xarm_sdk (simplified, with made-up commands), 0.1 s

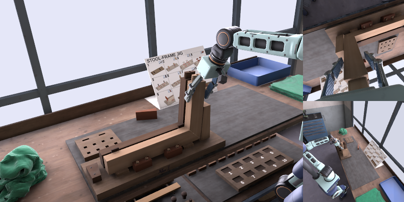R 475 214 259, 46 -11 -88, 47 87 13, 81. Base. Camera 58 1147 731, 51 -74 -43, -84 -54 -7
arm.set_servo_cartesian([474.5, 214.4, 259.3, 171.7, 26.9, 148.0])
arm.set_gripper_position(498)
base.move(0.0, 0.0, 0.0)

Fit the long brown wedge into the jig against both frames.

arm.set_servo_cartesian([462.8, 220.4, 286.3, 171.8, 26.8, 148.0])
base.move(0.0, 0.2, 0.0)
